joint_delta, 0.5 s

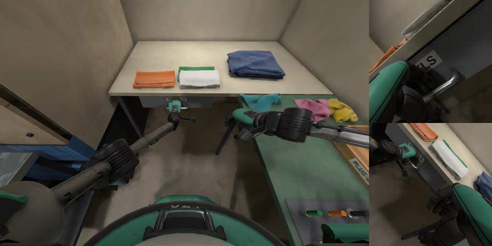R joints 85 83 -102 143 35 -50 59, 380 -189 927, 8 2 -100, 94 33 9, 41, tips 15 19 125, 21 75 125, 4 75 125, -13 76 122, -27 77 109. L joints 44 -1 -55 33 -63 -30 110, 681 41 731, 57 0 -82, -82 0 -57, 31, tips 15 -23 124, 21 -70 125, 4 -68 125, -12 -70 122, -27 -73 110. Torso joints 288. Base. Head 0 49. Camera 112 0 1334, 60 0 -80, 0 -100 0

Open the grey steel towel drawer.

R500500500500500500500501t500500500i500500500m500500500r500500500l500500500 L501499500498501501499484t500492500i500510500m500508500r500510500l499509500 B500500500
